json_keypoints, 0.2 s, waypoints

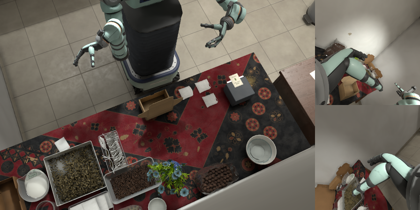R 405 -461 1073, 81 -55 -20, -58 -71 -40, 81, tips 13 -10 103, 18 89 104, 3 90 105. L 489 76 1147, -18 -98 5, -98 18 0, 81, tips 13 10 103, 18 -89 104, 3 -89 105. Base. Camera 1108 -434 2318, -31 16 -94, 36 93 4
{"right": {"points": [307.5, -394.8, 1097.7, 433.9, -425.2, 1093.6, 375.5, -496.4, 1053.1], "thumb": [12.6, -10.3, 103.3], "index": [17.8, 89.0, 104.3], "middle": [3.4, 89.6, 105.3]}, "left": {"points": [510.4, 193.7, 1141.1, 439.6, 84.7, 1147.4, 538.6, 66.9, 1147.4], "thumb": [12.7, 10.3, 103.3], "index": [17.8, -89.0, 104.3], "middle": [3.4, -89.4, 105.3]}, "base": [0.0, 0.0, 0.000]}

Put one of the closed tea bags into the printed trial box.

{"right": {"points": [307.3, -394.1, 1097.9, 433.8, -424.5, 1094.0, 375.5, -495.7, 1053.5]}, "left": {"points": [510.3, 194.5, 1140.9, 439.5, 85.5, 1147.3, 538.5, 67.7, 1147.5]}, "base": [18.8, -47.7, 0.018]}
